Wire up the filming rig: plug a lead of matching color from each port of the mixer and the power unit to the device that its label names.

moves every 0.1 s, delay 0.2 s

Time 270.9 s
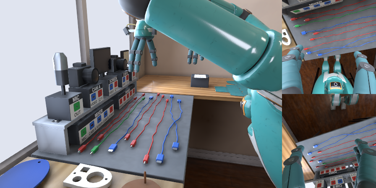C515 R561522476499600500448500415126t500425646i512574647m488574647e623480514 L503523431500600500552500586126t500575645i512426647m488426647e499479359

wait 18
Rt500501500i500499500m500499500 Lt500499500i500501500m500501500
R500498500t500509500i500491500m500491500 L500498500t500491500i500509500m500509500
R500496500t500512500i500488500m500488500 L500496500t500488500i500512500m500512500
Rt500511499i500489499m500489499 Lt500489500i500511500m500511500
Rt500508499i500490499m500490499 Lt500492500i500511500m500511500
Rt500506500i500489500m500489500 Lt500493500i500511500m500511500
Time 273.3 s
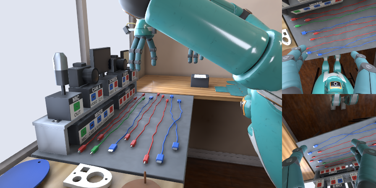C515 R561521476499600500448500415111t500435646i512563647m488563647e623480514 L503522431500600500552500586112t500565646i512436647m488436647e499478359

Rt500506500i500488500m500488500 Lt500494500i500511500m500511500
Rt500506500i500488499m500488499 Lt500494500i500511500m500511500
Rt500507500i500488495m500488495 Lt500494499i500511496m500511496
R500500501500501500500t500508500i500487489m500487489 Lt500493500i500511492m500511492
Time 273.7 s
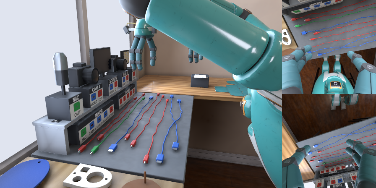C515 R561521476499600500448500415089t500443646i512550647m488550647e623480514 L503522431500600500552500586090t500556646i512449647m488449647e499478359

R498501504500505500500t500509500i500487486m500487486 Lt500492499i500513485m500513485
R495503508501512500500t500509496i500489489m500489489 Lt500491496i500512487m500512487
R492506513502519500500t500509492i500490494m500490494 Lt500491493i500511492m500511492
R490508518502525500500t500509489i500491498m500491498 Lt500491490i500510497m500510497
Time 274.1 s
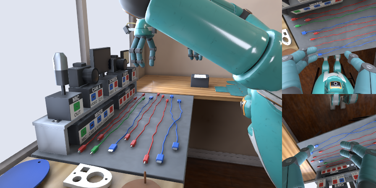C515 R560521477499600500443500418062t500453645i512532634m488532634e623480514 L503522431500600500552500586065t500548645i512466636m488466636e499478359

R488510522503531500500t500512488i500494500m500494500 Lt500487487i500511499m500511499
R488511526504536499500t500510491i500495500m500495500 Lt500489491i500505500m500505500
R488513529505538500500t500508495i500495500m500495500 Lt500492495i500505500m500505500
R490514531505540500500t500506499e495509504 Lt500495498
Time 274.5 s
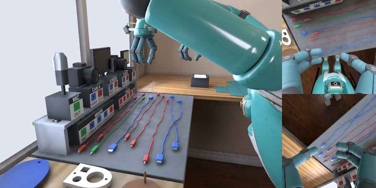C515 R556525485500600504415502447039t500467632i512523631m488523631e622481514 L503522431500600500552500586038t500533633i512478630m488478630e499478359

R492515532506540501500t500505500 Lt500495500
R493515531507538501500t500505500i500499500m500499500 Lt500493500
R495514529507535501500t500507497i500496498m500496498 Lt500495499i500501499m500501499
R497512525506531501500t500505500i500499500m500499500 Lt500499500i500500501m500501500
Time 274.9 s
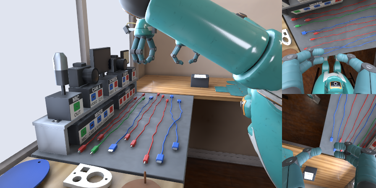C515 R552531499505599510400504504027t500475630i512519631m488519631e620484516 L503522431500600500552500586027t500525629i512481631m488481631e499478359

R498510521506526501500t500504499i500497499m500497499 Lt500498499i500502499m500502499
R499508516505519501500t500499501i500502501m500502501 Lt500494498i500506498m500505498
R500505510503512501500t500500501 Lt500498500i500499500m500499500
R500502504 Lt500499501i500498501m500498501
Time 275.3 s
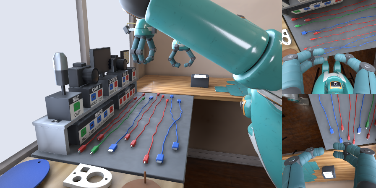C515 R551536509509598515411501546019t500481629i512517630m488517630e618486516 L503522431500600500552500586022t500521629i512482630m488483630e499478359

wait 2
R500500500
L501501501500500499500
L504502502501499498500
L508504504503499495500
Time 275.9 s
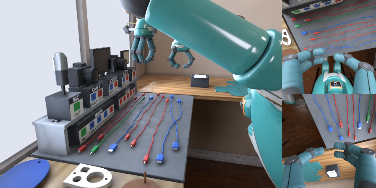C515 R551537511510598516415500552021t500480630i512519631m488519631e618487517 L503522431500600500552500586020t500519629i512482631m488482630e499478359

L512505506504499493500
L516506508505498491500e498503497
L520506510506496488500e498503495
L524505511507495485500e496506494
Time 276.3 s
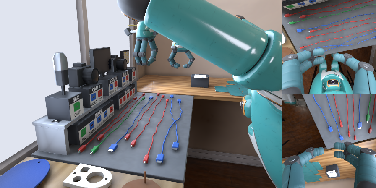C515 R551537511510598516415500552021t500480630i512519631m488519631e618487517 L506523433507600504550493586020t500519629i512482631m488482630e498480358

L527504512508494483500e495507494
L529502514508492481500e495508493
L532499515508490478500e495508493
L533495516508489475500e494510492
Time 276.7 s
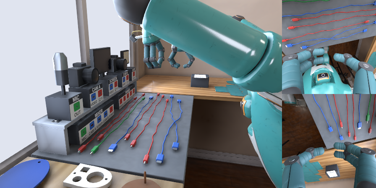C515 R551537511509598516415500552021t500480630i512519631m488519631e618487517 L517525438527595514541475588020t500519629i512482631m488482630e497482357

L533490516507487473500e493513491
L531486517506484470500e493513490
L527481517504482467500e494512489
L522478518502480465500e494513488
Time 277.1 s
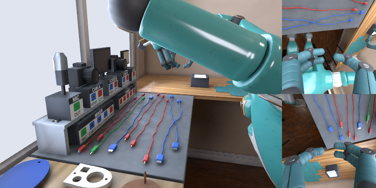C515 R551537511509598516415500552021t500480630i512519631m488519631e618487517 L532523445554578531513456589020t500519629i512482631m488482630e494486354

L515478518498477463500e494514489
L508478517494475461500e494514486
L501481516490474458500e494516486
L493488515486473455500e494518486
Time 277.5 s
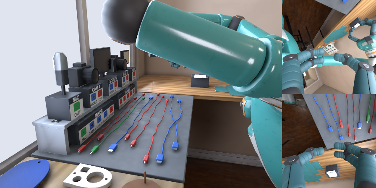C515 R551537511510598516415500552021t500480630i512519631m488519631e618487517 L542513453573544552464461585021t500519629i512482631m488482630e492491349

L485498513481472453500e495517485
L479508511477472452500e496516485
L473518509475471453500e497515486
L467525506474470455500
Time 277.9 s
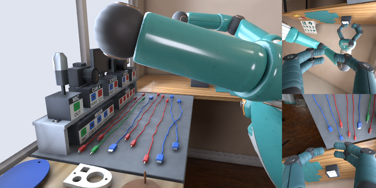C515 R551537511509598516415500552021t500480630i512519631m488519631e618487517 L539507460565512575424517563021t500519629i512482631m488482630e489498343

L461528501475469460500
L456528497476468466500
L452523492478467472500e503493486
L451519486479467477500e504491488
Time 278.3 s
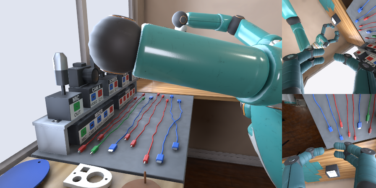C515 R551537511509598516415500552021t500480630i512519631m488519631e618487517 L525517463533512594441580510021t500519629i512482631m488482630e489503337

L452517479480468480500e505489489
L457516472481469481500e506487490
L464517465480470482500e506487489
L472518459480471483500
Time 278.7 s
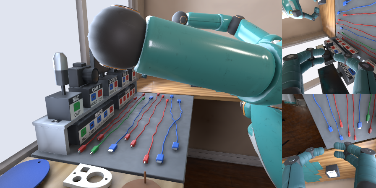C515 R551537511510598516415500552021t500480630i512519631m488519631e618487517 L503527457495537593481591462021t500519629i512482631m488482630e490499331

L480518455480473484500
L487516452480475485500
L494513450480477486500
L500511449481479487500
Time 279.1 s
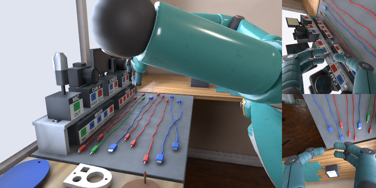C515 R551537511510598516415500552021t500480630i512519631m488519631e618487517 L490535440473566570525575439021t500519629i512482631m488482630e493494326

L505508450481481487500
L508505452481483488500
L511502454482485490500
L513499457483486491500
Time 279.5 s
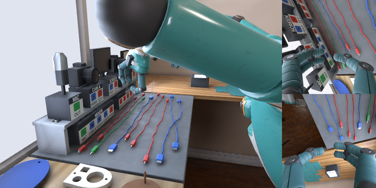C515 R551537511509598516415500552021t500480630i512519631m488519631e618487517 L489541417471588539558548434021t500519629i512482631m488482630e495490321

L513497460485488492500
L513496464486490493500
L512495468487492493500
L511494472488494494500
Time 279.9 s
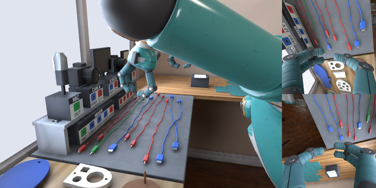C515 R551537511510598516415500552021t500480630i512519631m488519631e618487517 L495541397479597510576523440021t500519629i512482631m488482630e497488318

L510494476490495495500
L509494480492496497500
L506495485493497498500
L504497489495498498500
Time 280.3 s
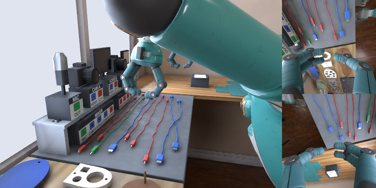C515 R551537511510598516415500552021t500480630i512519631m488519631e618487517 L500538384487599492583506445021t500519629i512482631m488482630e499487316

L503499494497498498500
hold
L500500500
hold
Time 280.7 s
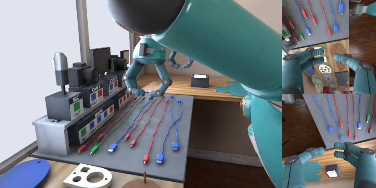C515 R551537511510598516415500552021t500480630i512519631m488519631e618487517 L502537379490598484585500448021t500519629i512482631m488482630e499487315

hold
B500499501
B501496503
B502491507
B503485512
B504479516
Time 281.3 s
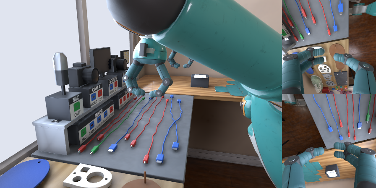C515 R551537511509598516414500552021t500480630i512519631m488519631e618487517 L502537379490598484586500448021t500519629i512482631m488482630e500487315

B505474520
B506470523
B506468525
B507466527
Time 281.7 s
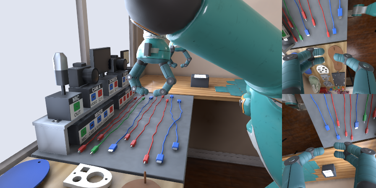C515 R548537516509598517412500548021t500480630i512519631m488519631e614487525 L505537381491598483588500452021t500519629i512482631m488482630e506487318

B507465528
B507464529
B507464528
B507466527
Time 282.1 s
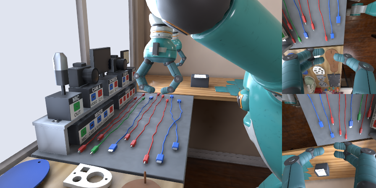C515 R542537524507598517409500540021t500480630i512519631m488519631e608487538 L511537387492598483591500459021t500519629i512482631m488482630e516487323

B507468525
B506472523
B505476519
B503480515
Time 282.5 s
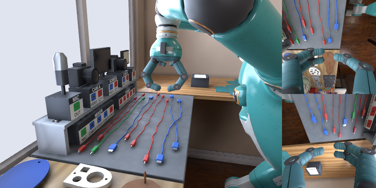C515 R536537532506598518406500533021t500480630i512519631m488519631e600487552 L516537392494598482594500467021t500519629i512482631m488482630e526487329

B502485512
B502491508
hold
hold
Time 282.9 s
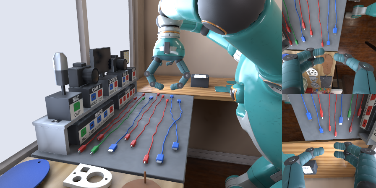C515 R532537537505598518404500528021t500480630i512519631m488519631e595487559 L518537396495598482596500472021t500519629i512482631m488482630e532487334

hold
hold
hold
hold
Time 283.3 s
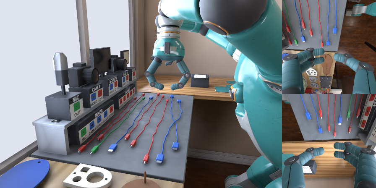C515 R531537537505598518404500528021t500480630i512519631m488519631e594487560 L518537396495598482596500472021t500519629i512482631m488482630e532487334

hold
hold
R500509500 L493510502
R500521500 L484521505
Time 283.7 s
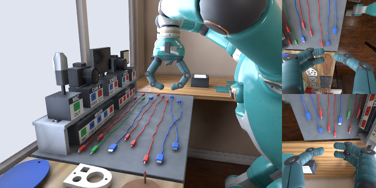C515 R531537537505598518404500528021t500480630i512519631m488519631e594487560 L518537396495598482596500472021t500519629i512482631m488482630e533487334

R500534501 L475533507
R500542501 L469541509
R501546500 L467545509
R501545500e496512503 L467544509e485515515
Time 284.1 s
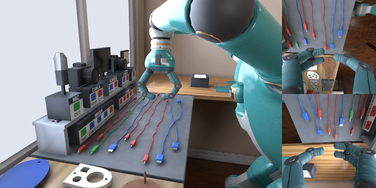C515 R531547537505598518404500528021t500480630i512519631m488519631e594490561 L511547398495598481596499472021t500519629i512482631m488482630e529490336

R501540500e496508501 L470540509
R501534500500500500500e495510501 L474535508
R500524500e496508501 L480527505
R500516500 L487517503500501501500
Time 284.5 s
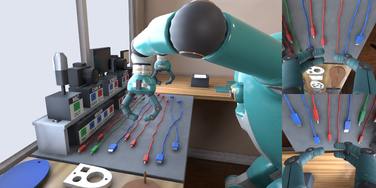C515 R531566537505598518404500528021t500480630i512519631m488519631e592495562 L497565403496598481596499473021t500519629i512482631m488482630e522497343

R501507500 L494507502
L499503501
hold
hold
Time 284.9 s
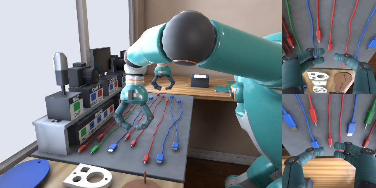C515 R531572537505598518404500528021t500480630i512519631m488519631e591498562 L492572404495598481596500472021t500519629i512482631m488482630e520500346

R498509501 L502509499
R497518502 L504519498
R497521502 L503522498
R498518501 L502519498
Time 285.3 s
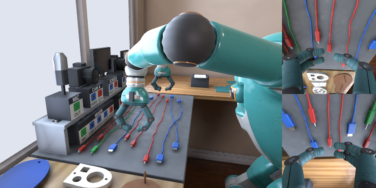C515 R531574538505598519404500528021t500480630i512519631m488519631e591498562 L493575404495598481596500472021t500519629i512482631m488482630e519501346

R499515501 L501515499
R500511500 L501511499
R500509500 L505505499
R500507500 L510502498
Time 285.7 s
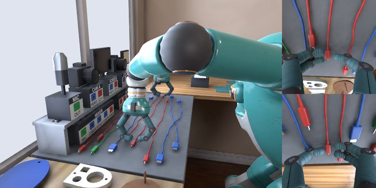C515 R530581538505598518404500528021t500480630i512519631m488519631e589502562 L494582403495598481596500472021t500519629i512482631m488482630e519505346

R500504500 L511500497
L510500497
L506500498
hold
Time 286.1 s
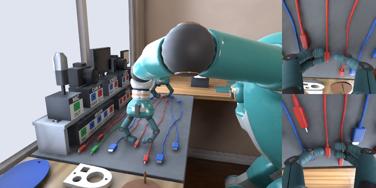C515 R530584538505598519404500528021t500480630i512518630m488519631e588503562 L497583402494598481596500472021t500519629i512482631m488482630e519505344

L499502501
Ri500500501 L497504501
L497505501
L497504501
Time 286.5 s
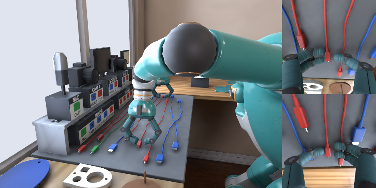C515 R530584538505598518404500528021t500480630i512519630m488519631e588503562 L498584402495598481596500472021t500519629i512482631m488482630e519505344

hold
hold
Li500498501
hold
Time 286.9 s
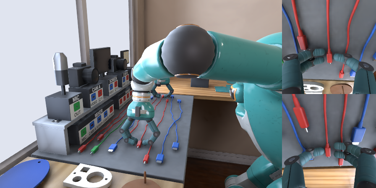C515 R530584538505598518404500528021t500480630i512519630m488519631e588503562 L497585402495598482596500472020t500519629i512483630m488482630e519506344

Li500497502
hold
Rt500504500i500496501m500496500 L500501500500499500500t500496500i500502502m500504500
R502501499t500505500i500495500m500495500 L501501500500495500500t500495500i500504501m500505500
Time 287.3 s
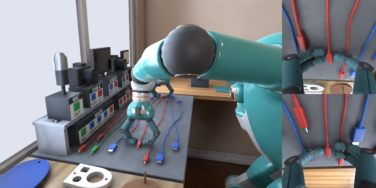C515 R530584538505598518404500528021t500480630i512519630m488519631e588503562 L497585402495598482596500472020t500519629i512483630m488482630e519506344

R503501499i500495500m500495500 L502501500500491500500t500495500m500505500
Rt500504500i500495500m500495500 L502501500500493500500t500496500i500504500m500505500
Ri500495501m500495500 Lt500497500i500504501m500505500
Rt500498500m500499500 Lt500502500i500499501m500501500
